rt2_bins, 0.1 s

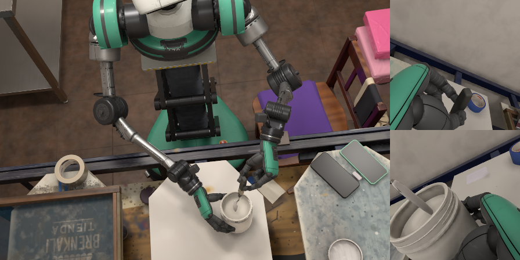R 645 136 81, 18 91 -38, 98 -20 0, 96, tips 15 -10 124, 21 104 124, 4 102 126, -13 100 122, -28 100 105. L 636 175 330, 38 -79 -49, -90 -43 0, 4, tips 15 -34 123, 16 -61 125, 7 -44 63, -10 -42 56, -22 -42 51. Camera 1086 117 1657, -43 -5 -90, 8 99 -9

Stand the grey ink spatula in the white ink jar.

0 128 128 128 128 128 128 35 128 128 128 128 128 128 128 128 128 128 128 128 128 128 128 126 132 116 124 125 128 255 128 128 128 128 128 128 128 128 128 128 128 128 128 128 128
